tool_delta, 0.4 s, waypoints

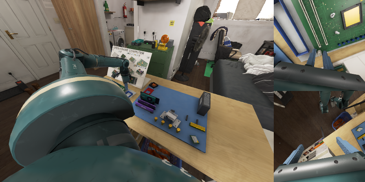R 397 201 -148, 0 100 1, -54 -1 84, 110. L -88 460 596, 1 100 0, -28 0 96, 23. Base. Head 57 40. Camera 496, 0 64 77, 100 0 0

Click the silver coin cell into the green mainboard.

R500500500 L500488474501500500509 B500500500
